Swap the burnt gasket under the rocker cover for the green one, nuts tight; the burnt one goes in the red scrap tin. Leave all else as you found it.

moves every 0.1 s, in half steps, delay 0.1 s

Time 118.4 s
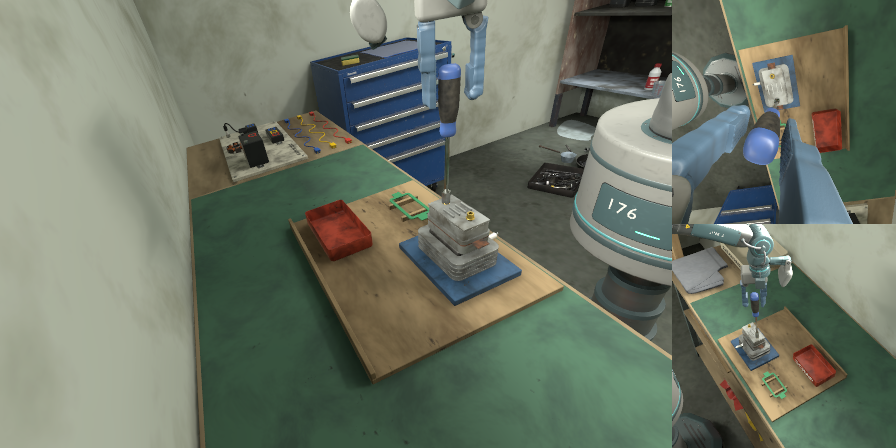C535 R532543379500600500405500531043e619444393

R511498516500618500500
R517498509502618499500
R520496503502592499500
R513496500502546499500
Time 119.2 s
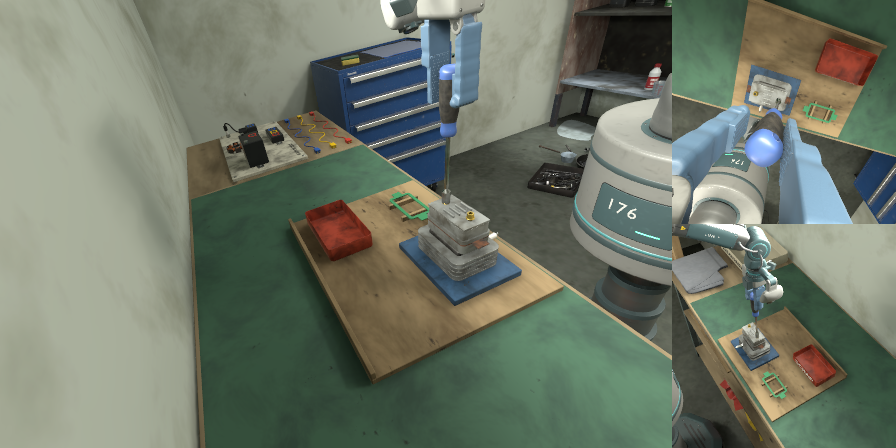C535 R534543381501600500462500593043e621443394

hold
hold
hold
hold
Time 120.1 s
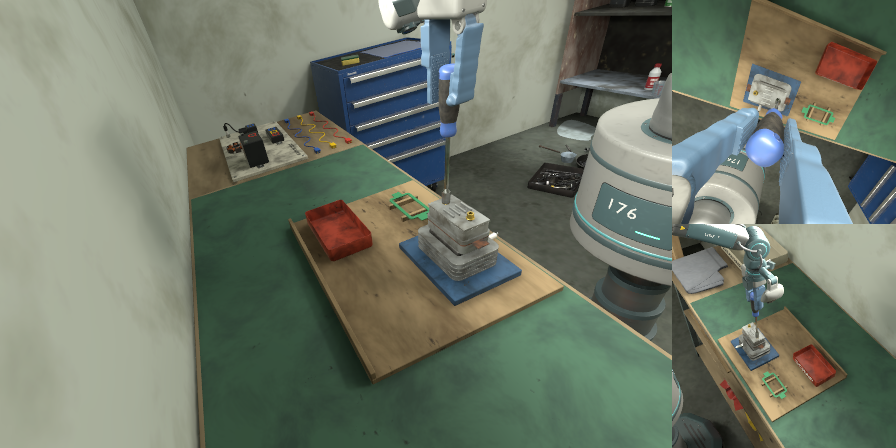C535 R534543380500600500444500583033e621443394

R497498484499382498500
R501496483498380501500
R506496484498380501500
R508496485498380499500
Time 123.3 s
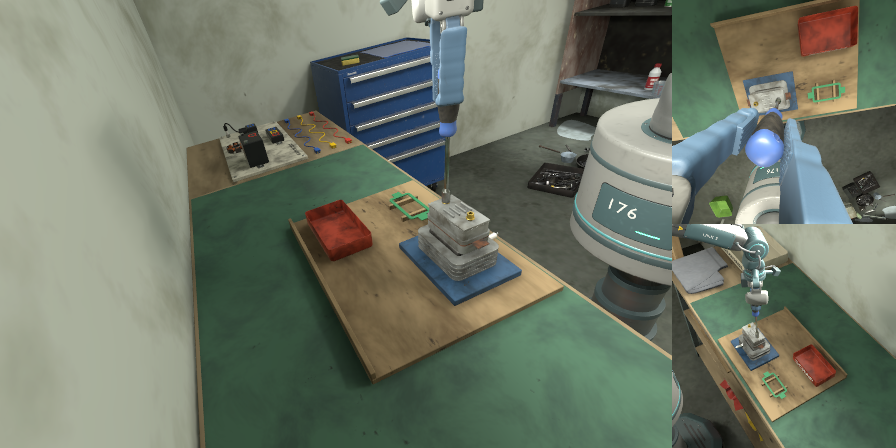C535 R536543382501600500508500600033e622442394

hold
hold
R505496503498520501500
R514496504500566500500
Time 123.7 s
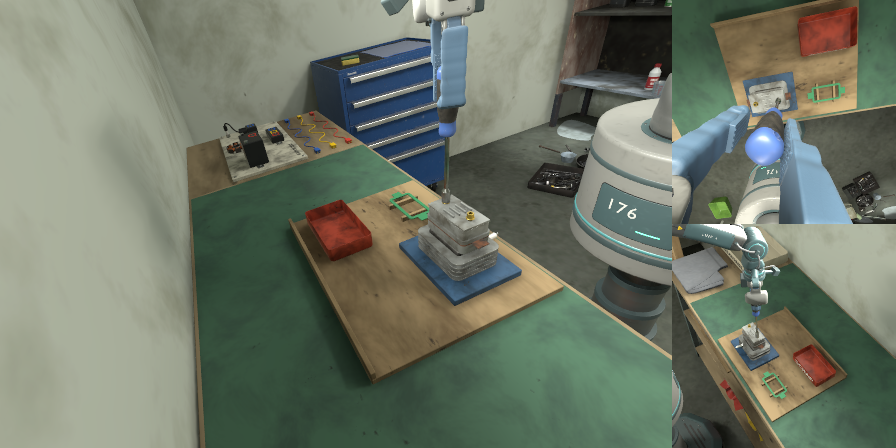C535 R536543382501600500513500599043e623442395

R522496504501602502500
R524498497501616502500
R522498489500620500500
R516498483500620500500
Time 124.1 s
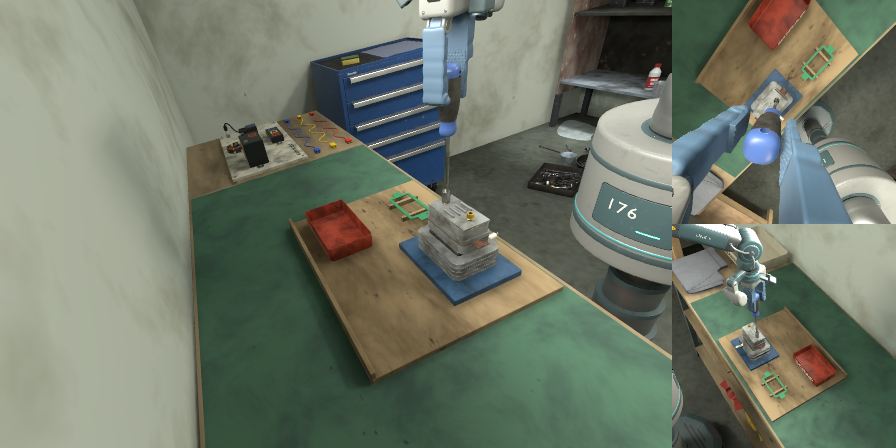C535 R540543382500600499574501567043e626441395

R511498480500620500500
R509498481500620500500
R504498480500620500500
R500496479500620500500
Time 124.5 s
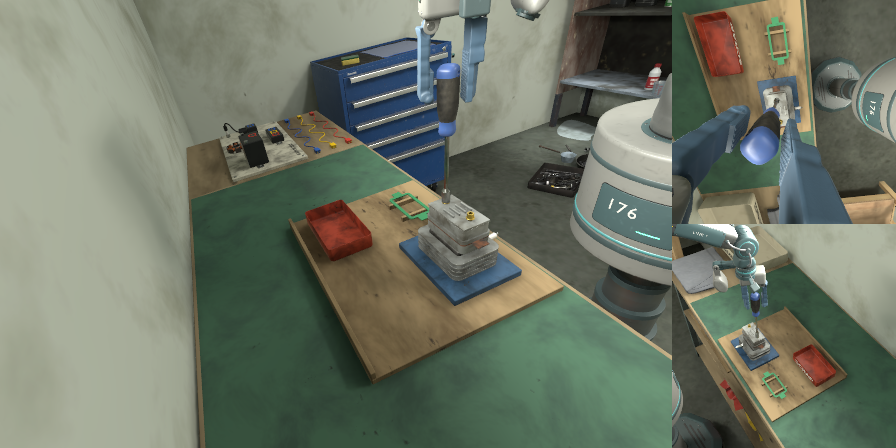C535 R542543377499600500596501473043e628440394

R494498481500620500500
R490498482500620500500
R487498485500620500500
R484496490498620501500
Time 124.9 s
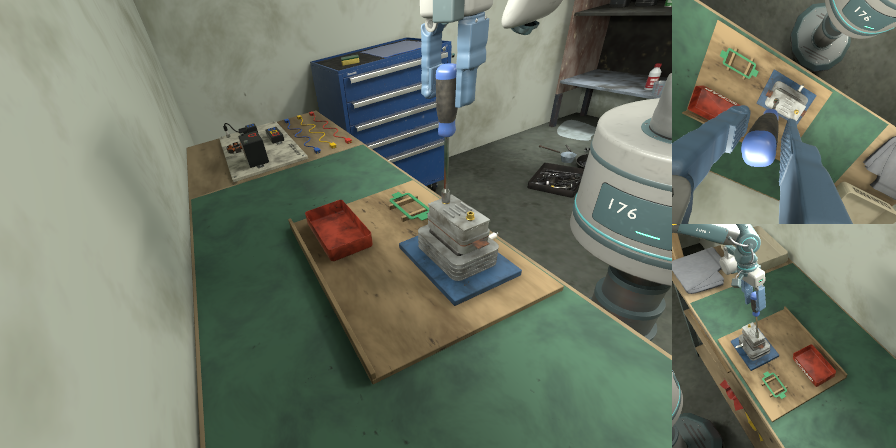C535 R539543373500600501539501408043e625441392

R482498495499620502500
R481498499501620502500
R482498503501618502500
R484498509500618500500
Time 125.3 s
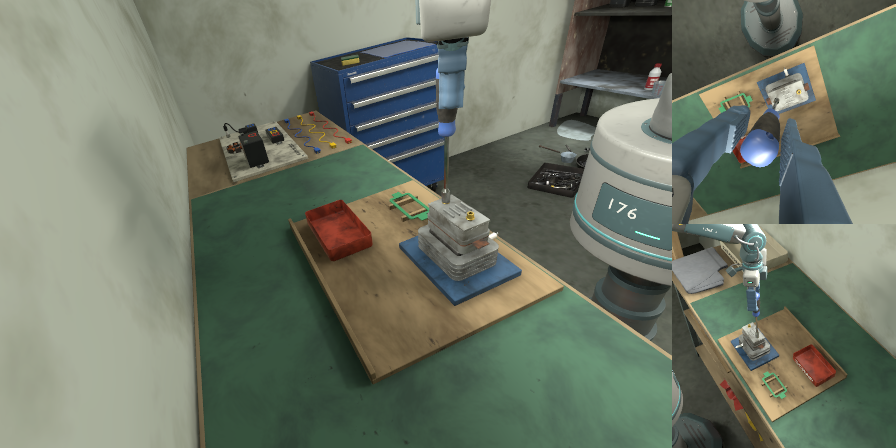C535 R535543373500600501452500412043e621443392

R485498513500620500500
R488498516501620502500
R493498517501620502500
R497496520501620502500
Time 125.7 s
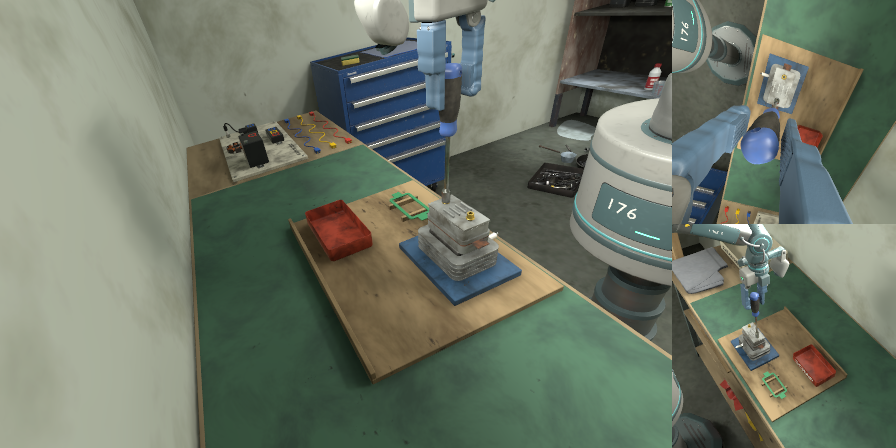C535 R532543376500600500402500482043e619444392

R502496520500620500500
R506498521500618500500
R511498517502618499500
R518498511502620501500
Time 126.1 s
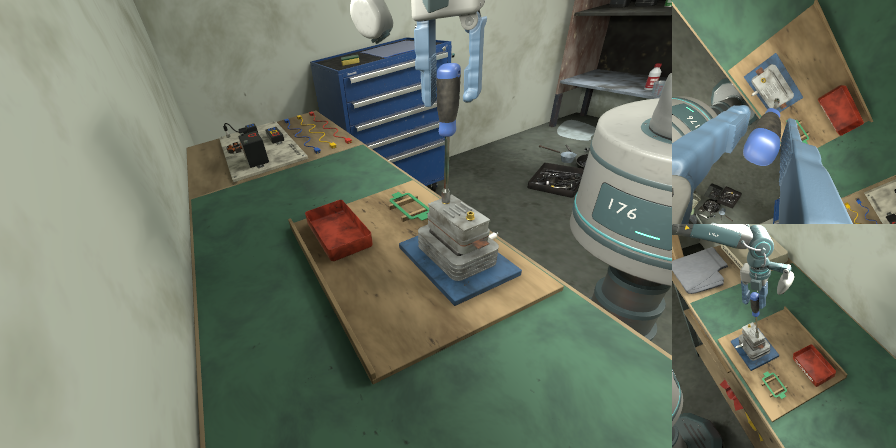C535 R532543380501600500424501565043e619443394

R518496505502602501500
R513496500500556500500
hold
hold
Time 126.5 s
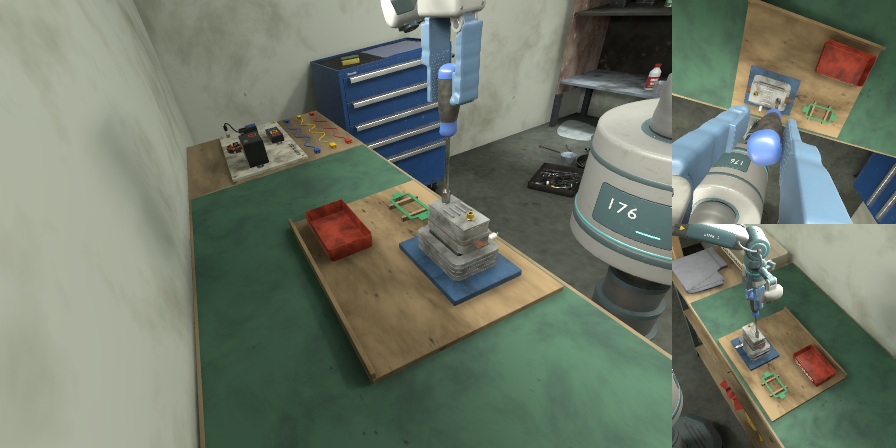C535 R534542381500600499463501593043e621443394

hold
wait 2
R504498499
hold
R504496499
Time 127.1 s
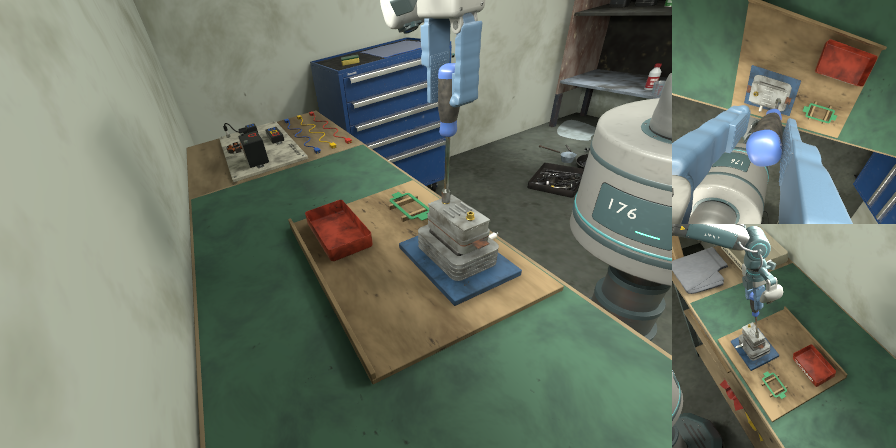C535 R534543381500600500462501593043e621443394

R504496499
hold
R504498499500500500474
hold
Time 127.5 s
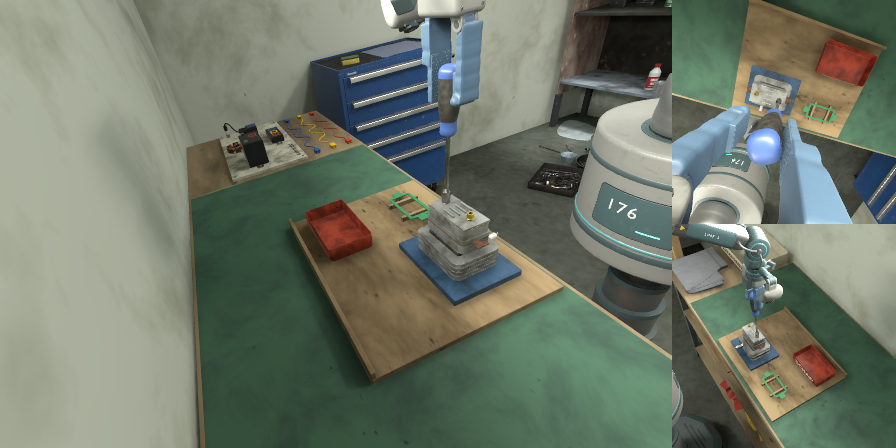C535 R535542381500600500462501593043e621443394

hold
hold
R502498499500496500500
R499498496500460500500
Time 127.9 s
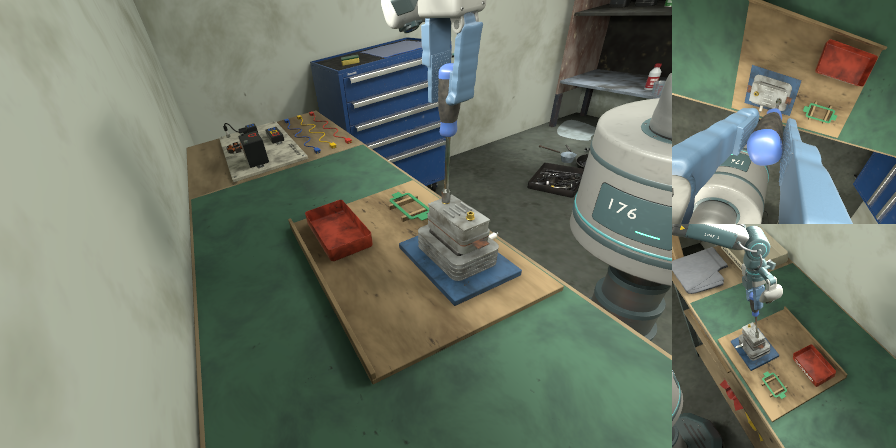C535 R535542381501600500461501592032e621443394

R495498491500414500500
R494498487500388500500
R497498484500382500500
R501498483498380501500
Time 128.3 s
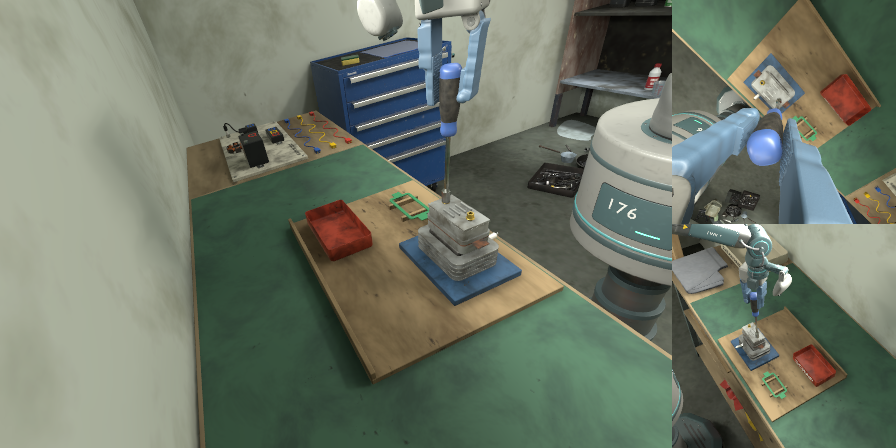C535 R533542378501600501409500541032e620443393

R504498484498380501500
R508498485498380499500
R510498484498380499500
R513498488498380499500
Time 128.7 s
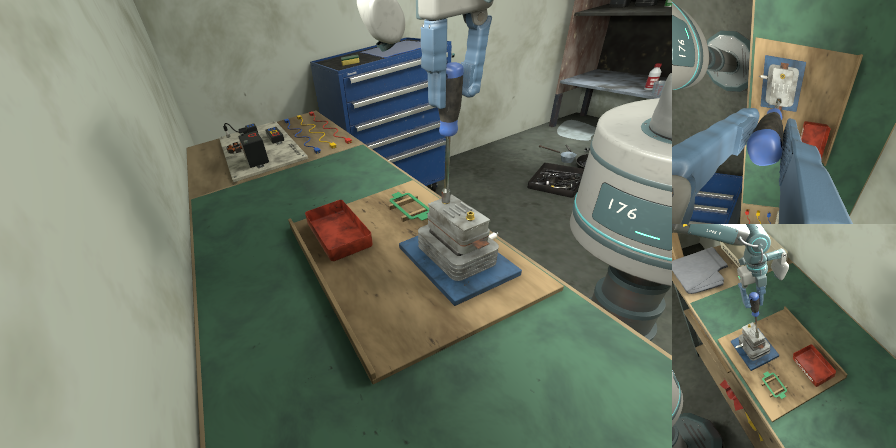C535 R534542375500600501411500454032e620443392

R516498489498380499500
R519498492498382499500
R518498497499382498500
R519498501499380498500
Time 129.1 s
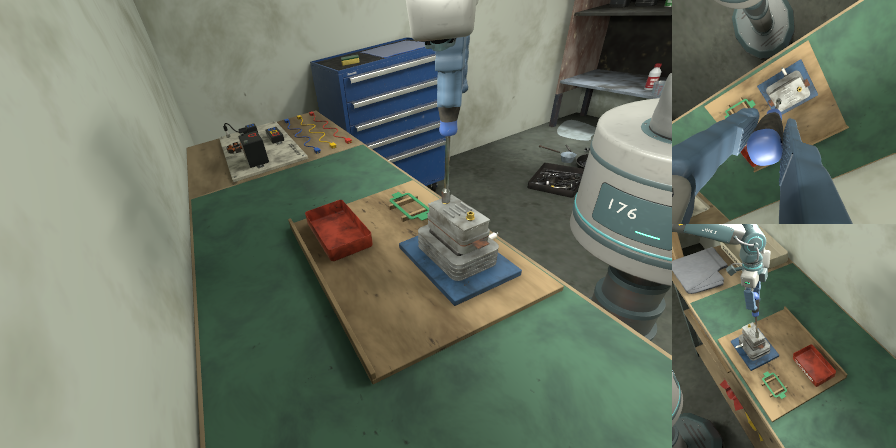C535 R537542374499600501479501402032e623442392

R518498503499380498500
R517498507499380498500
R514496511499380498500
R512496513499380498500
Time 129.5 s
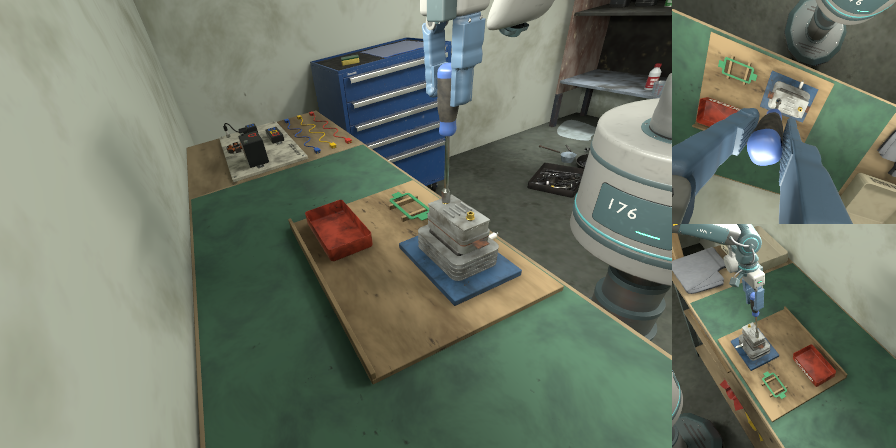C535 R540542375499600500564501423032e626441393

R510498514499380498500
R506498513499380498500
R504498513499382498500
R500498515499382498500
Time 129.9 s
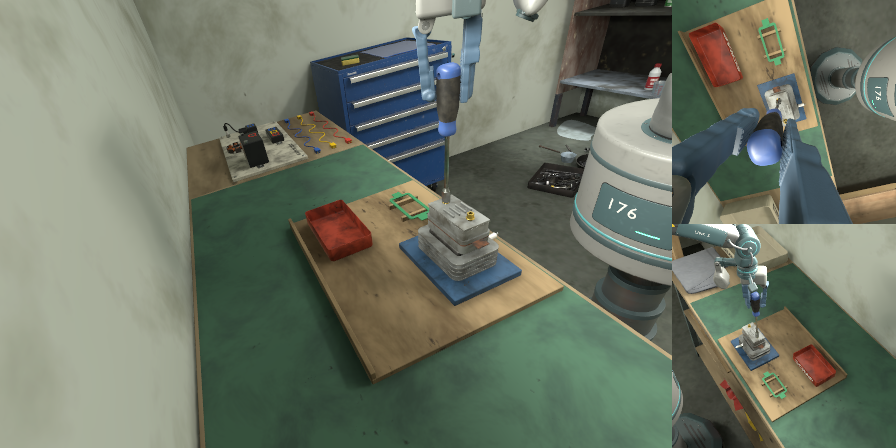C535 R540542378499600500600501501032e627441394

R498498513500380500500
R493498512502380499500
R490498509502380499500
R488498508500380500500
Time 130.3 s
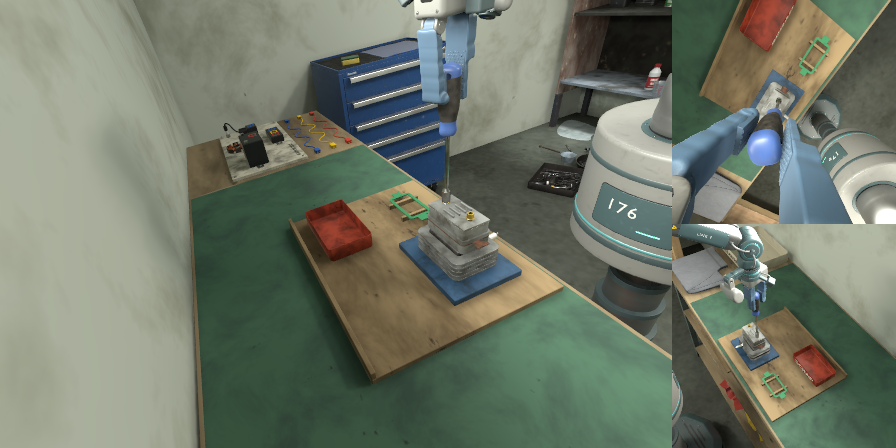C535 R538542381500600499562500579032e625441395

R489498503500382500500
R492498500501420502500
R498498499501468502500
R502498499501494502500
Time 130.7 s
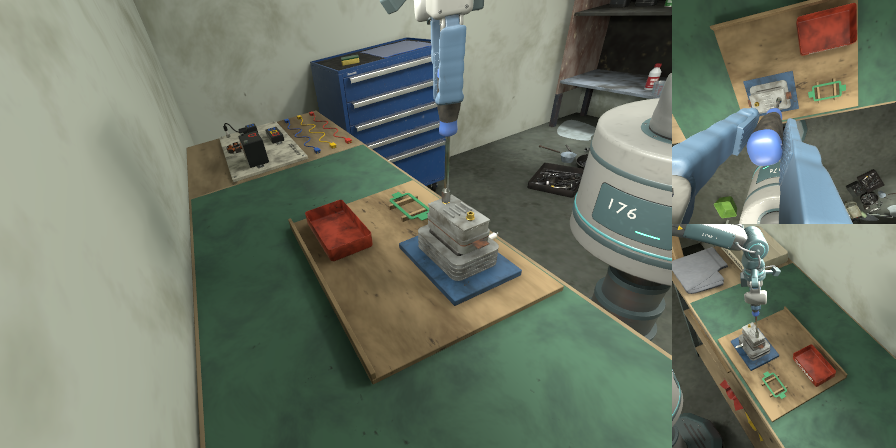C535 R536542381501600499508500600032e623442394

hold
R502498499501500502511
hold
hold
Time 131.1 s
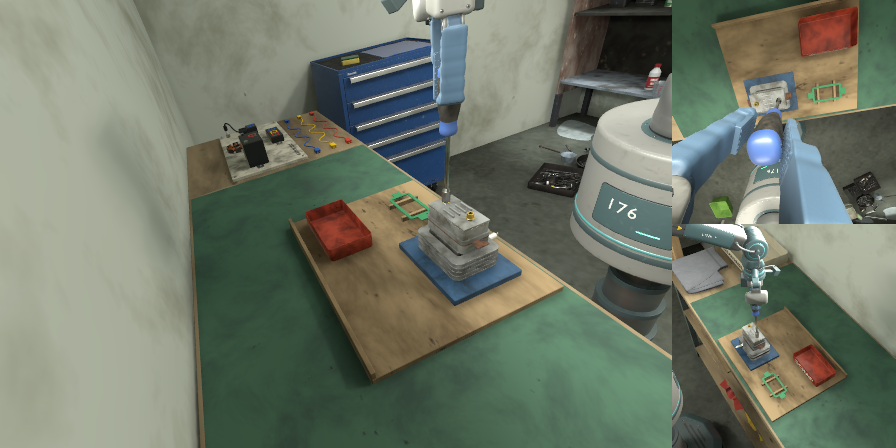C535 R536542381501600500508500600042e623442394

hold
R504496501500504500500
R511496503500538500500
R519498507501580502500
R521498502501604502500
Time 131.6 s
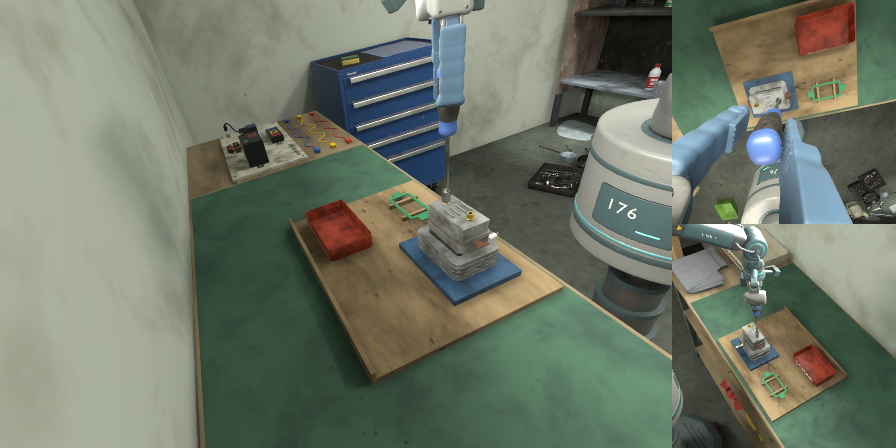C535 R537542382500600500527500596043e625441395

R521498494500612500500
R517496487500612500500
R516498485500610500500
R513498481500610500500
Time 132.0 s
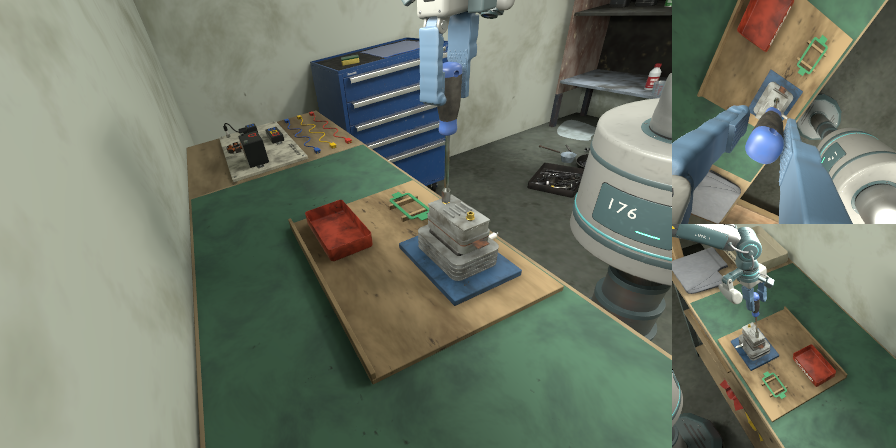C535 R541542381499600500589501545043e628440395

R509498481500612500500
R503498480500612500500
R499498482500612500500
R495498483500612500500
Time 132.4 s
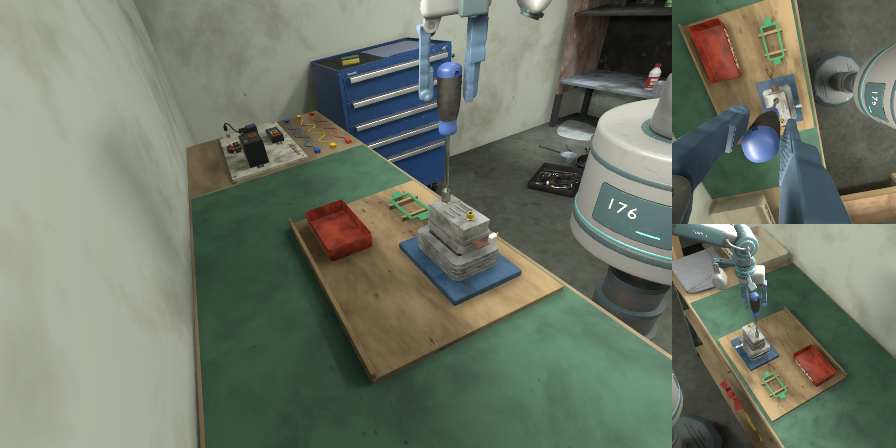C535 R542542377499600500594501465043e627441393

R493498483500610500500
R489498484498610501500
R486496489498612501500
R486496494500612500500
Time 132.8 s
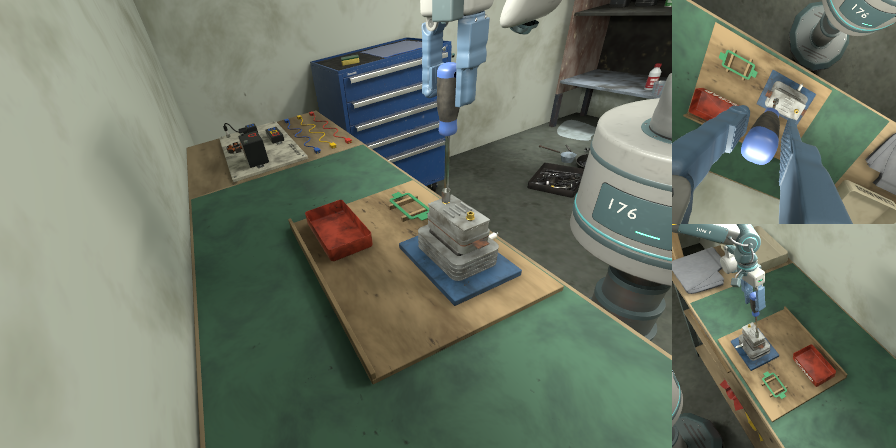C535 R539542373500600500537500407043e625442392

R484498496501610502500
R483498499501610502500
R485498505501610502500
R484498509500612500500
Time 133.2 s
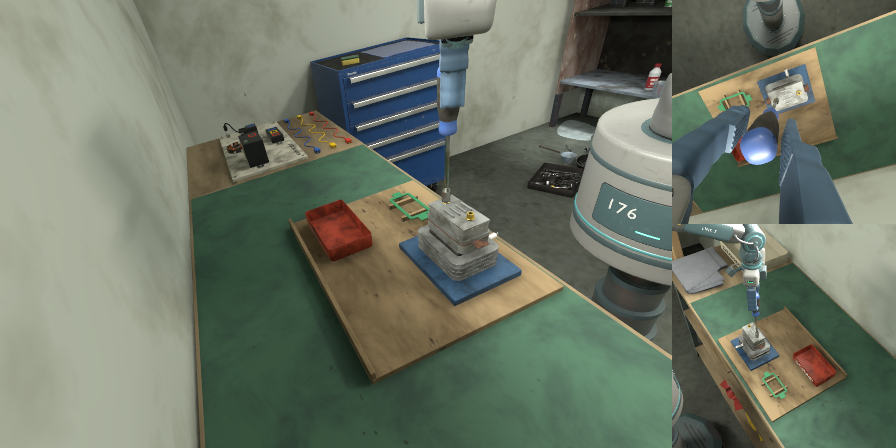C535 R535542373500600500457500410043e621443392

R487498512500612500500
R490498516501610502500
R494496516501610502500
R501496516501612502500
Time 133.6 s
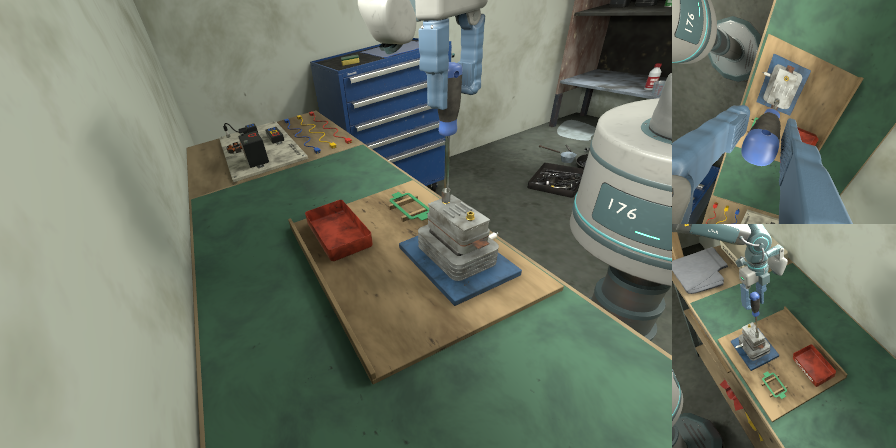C535 R532542375500600500404500471043e619444392

R507498517500608500500
R509498510500574500500
hold
hold
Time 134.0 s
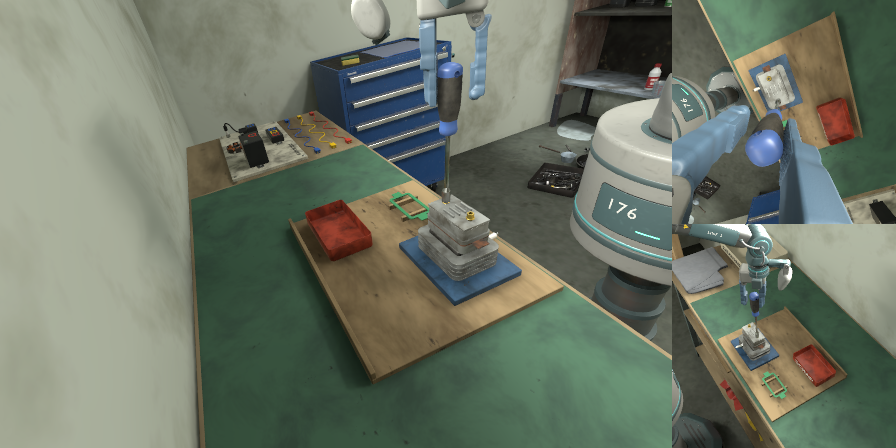C535 R533542378500600499406501535043e620443393

R504498499502500499500
hold
hold
R502498499500498500474
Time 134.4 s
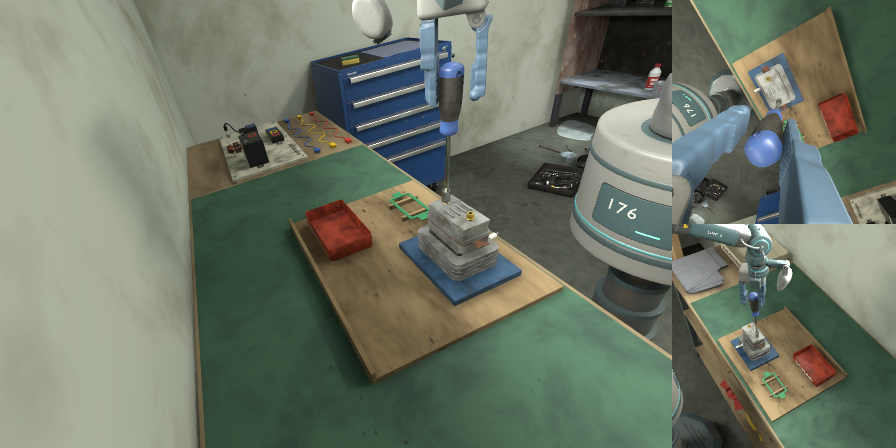C535 R533542378501600500406501535043e620443393

hold
hold
hold
R504496499501498502500
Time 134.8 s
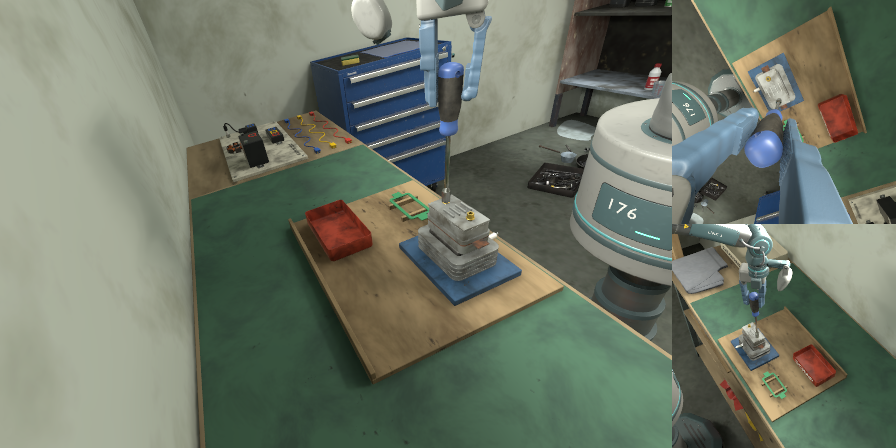C535 R533542378501600500406501534033e619443393

R505496494501464502500
R503496489498420501500
R504496486500394500500
R509496487498390501500
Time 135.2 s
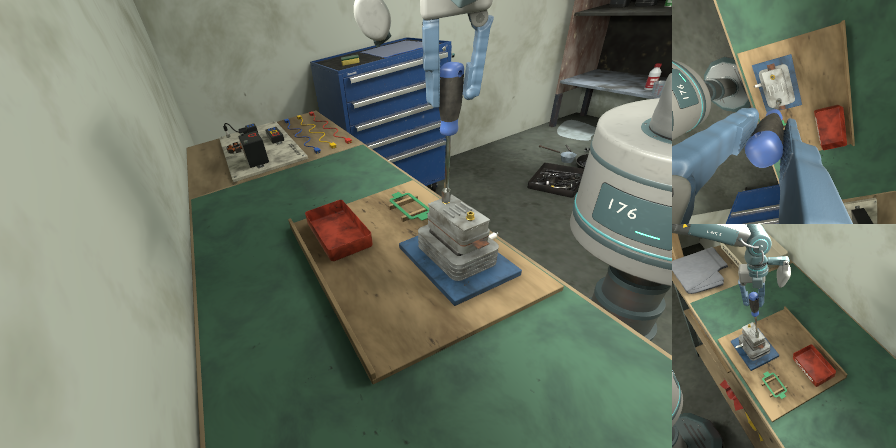C535 R533542377501600501400501496033e620443392

R511496488498390501500
R514496490498390501500
R514496492500388500500
R517496493499388498500
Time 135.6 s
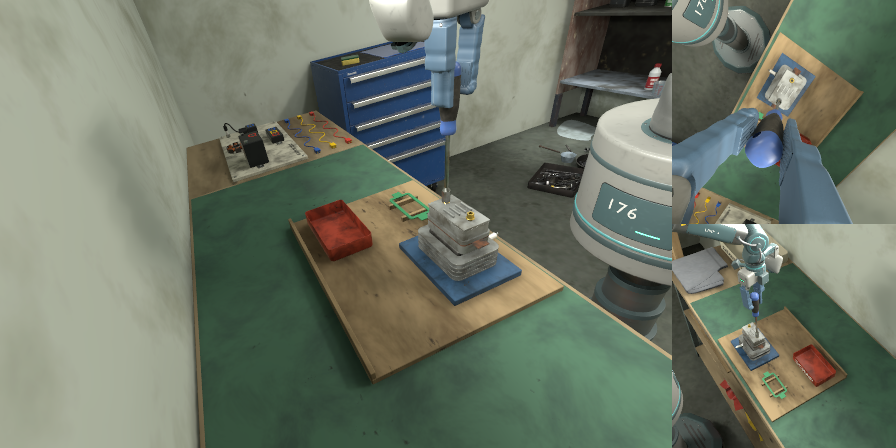C535 R535542374500600501435500424033e622442392

R518496497498388499500
R517496501498390499500
R518496503498390499500
R516496506499390498500
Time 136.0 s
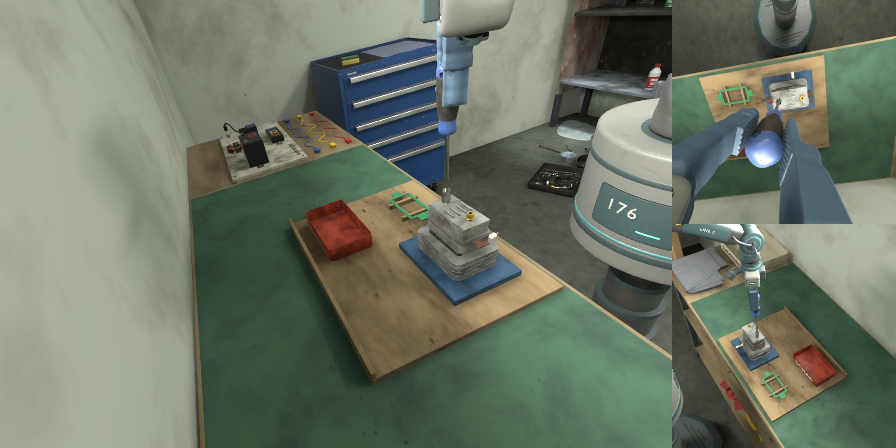C535 R538542374499600501503501400033e624442392

R515496508499388498500
R511496509499388498500
R510496512499390498500
R508496512499390498500
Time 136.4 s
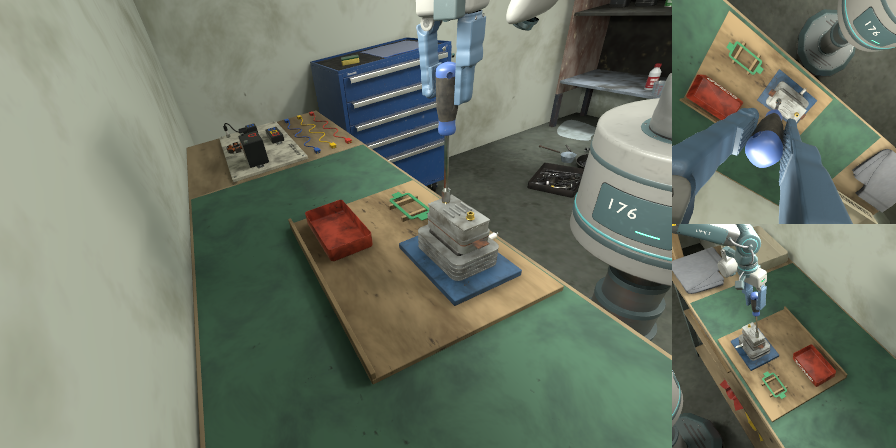C535 R540542376499600500582501443033e627441393

R506496513499388498500
R502496514499388498500
R500496513499390498500
R497496511500390500500
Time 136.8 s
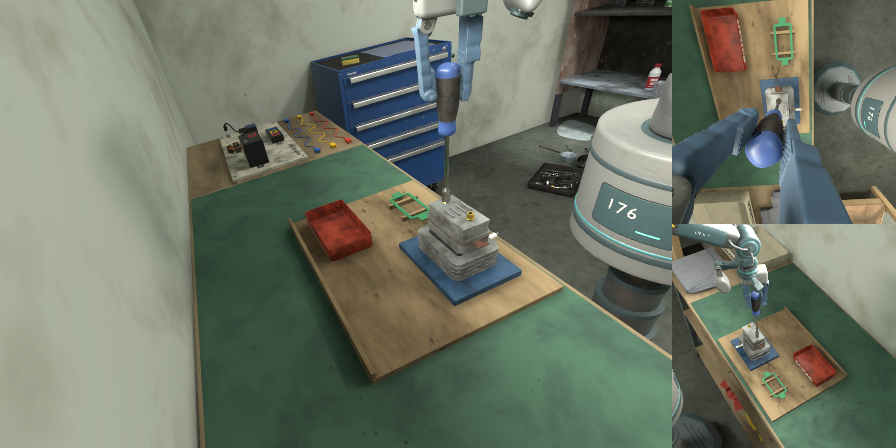C535 R540542379499600499599501512033e627441394

R495498510502388499500
R490498509502388499500
R489498505500388500500
R489498503500392500500
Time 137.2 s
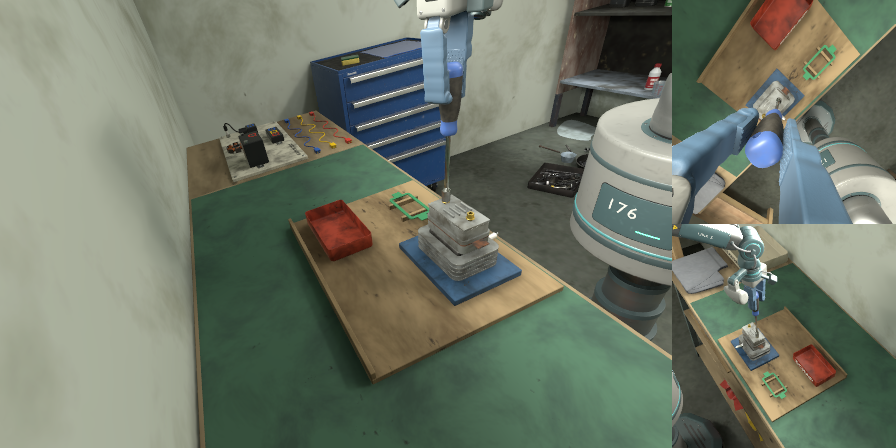C535 R538542381500600499558500581033e625441395

R494498500501426502500
R498498501501470502500
R502496499
hold
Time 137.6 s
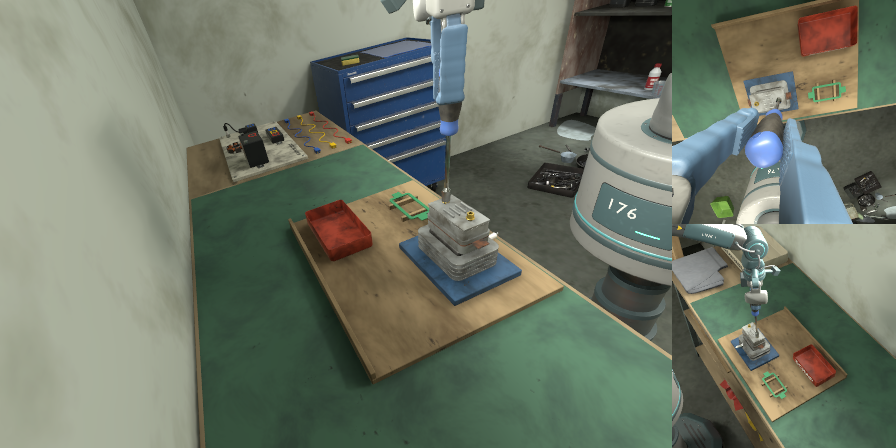C535 R536542381501600499508500600033e623442395

R502496499501500502510
hold
hold
hold
